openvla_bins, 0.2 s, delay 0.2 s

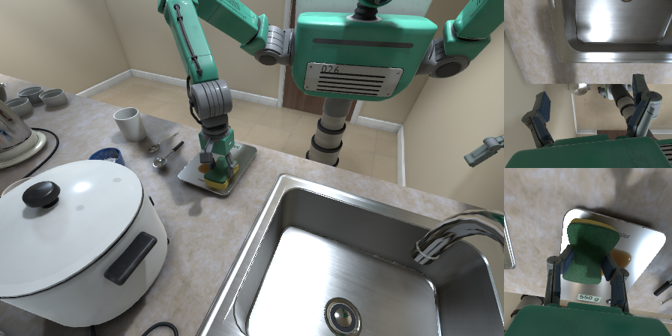R -86 7 643, 1 72 70, -92 -27 28, 41. L 468 1 410, 1 71 70, -98 -14 15, 116. Base. Camera 1394, -1 -72 -70

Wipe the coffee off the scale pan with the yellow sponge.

109 123 134 128 128 128 86 128 128 128 128 128 128 255 128 128 128
